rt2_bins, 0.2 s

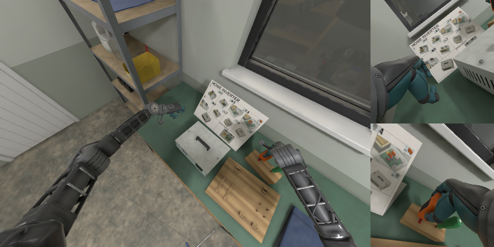R 516 -379 183, 0 0 -100, 74 -68 0, 36, tips 16 21 124, 21 72 125, 4 72 125, -13 70 122. L 695 144 139, 23 -25 -94, -62 71 -34, 14, tips 17 -26 106, 17 -68 107, 6 -43 74, -10 -40 66. Base. Head 11 59. Camera 227 13 827, 51 10 -86, 20 -98 0

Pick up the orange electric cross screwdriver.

0 128 128 150 128 128 128 199 129 130 126 128 126 127 128 127 127 128 128 128 128 128 128 128 128 128 217 128 128 128 128 128 128 128 128 128 128 128 128 128 128 128 128 128
